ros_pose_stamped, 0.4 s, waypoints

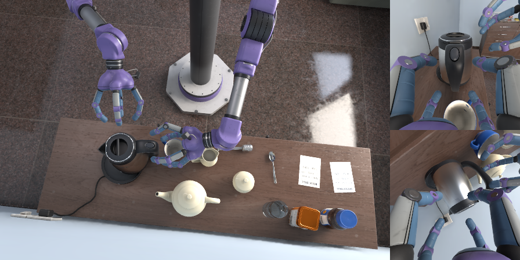R 595 -389 211, 81 -6 -59, 59 12 80, 89, tips 0 -54 179, 54 0 179, 0 55 179, -54 0 179. L 714 -249 149, 0 -95 -32, -71 -22 67, 116, tips 0 69 179, 70 0 178, 0 -67 179, -66 0 179. Camera 978 -147 1232, -29 3 -96, 9 100 1
right_pose: {position: {x: 0.5947, y: -0.3888, z: 0.2113}, orientation: {x: 0.600, y: 0.659, z: 0.280, w: 0.357}}
right_gripper: {position: 0.0888}
right_thumb: {thumb_x: 0.0000, thumb_y: -0.0539, thumb_z: 0.1789}
right_index: {index_x: 0.0542, index_y: 0.0000, index_z: 0.1790}
right_middle: {middle_x: 0.0004, middle_y: 0.0545, middle_z: 0.1786}
right_ring: {ring_x: -0.0542, ring_y: 0.0000, ring_z: 0.1791}
left_pose: {position: {x: 0.7137, y: -0.2491, z: 0.1486}, orientation: {x: 0.749, y: -0.311, z: 0.224, w: 0.540}}
left_gripper: {position: 0.1160}
left_thumb: {thumb_x: 0.0000, thumb_y: 0.0691, thumb_z: 0.1787}
left_index: {index_x: 0.0699, index_y: -0.0005, index_z: 0.1784}
left_middle: {middle_x: 0.0004, middle_y: -0.0665, middle_z: 0.1786}
left_ring: {ring_x: -0.0660, ring_y: 0.0003, ring_z: 0.1785}

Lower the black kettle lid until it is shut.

right_pose: {position: {x: 0.5961, y: -0.3570, z: 0.1909}, orientation: {x: 0.541, y: 0.678, z: 0.269, w: 0.419}}
right_thumb: {thumb_x: 0.0000, thumb_y: -0.0536, thumb_z: 0.1782}
right_index: {index_x: 0.0542, index_y: 0.0000, index_z: 0.1787}
right_middle: {middle_x: 0.0004, middle_y: 0.0545, middle_z: 0.1790}
right_ring: {ring_x: -0.0538, ring_y: 0.0000, ring_z: 0.1791}
left_pose: {position: {x: 0.7180, y: -0.2223, z: 0.1570}, orientation: {x: 0.754, y: -0.332, z: 0.204, w: 0.528}}
left_gripper: {position: 0.1197}
left_thumb: {thumb_x: 0.0000, thumb_y: 0.0697, thumb_z: 0.1789}
left_index: {index_x: 0.0706, index_y: -0.0001, index_z: 0.1787}
left_middle: {middle_x: -0.0002, middle_y: -0.0696, middle_z: 0.1787}
left_ring: {ring_x: -0.0701, ring_y: 0.0001, ring_z: 0.1784}
